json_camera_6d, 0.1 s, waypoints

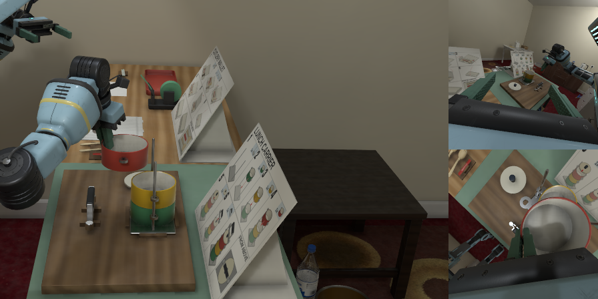R -286 -15 1602, 6 76 65, 90 24 -37, 4. L -519 -340 1977, 74 39 -55, -65 22 -72, 110. Base. Camera 883, 8 -91 -41
{"right": {"position": [-0.286, -0.015, 1.602], "rotation": [0.436, -0.606, 0.665, 0.897, 0.240, -0.370], "gripper": 0.004}, "left": {"position": [-0.519, -0.340, 1.977], "rotation": [0.160, -0.897, -0.413, -0.655, 0.217, -0.724], "gripper": 0.110}, "base": [0.000, 0.000, 0.000]}

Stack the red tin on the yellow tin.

{"right": {"position": [-0.258, -0.027, 1.612], "rotation": [0.435, -0.605, 0.667, 0.898, 0.237, -0.372], "gripper": 0.000}, "left": {"position": [-0.519, -0.341, 1.977], "rotation": [0.159, -0.897, -0.413, -0.655, 0.217, -0.724], "gripper": 0.110}, "base": [0.000, 0.000, 0.000]}
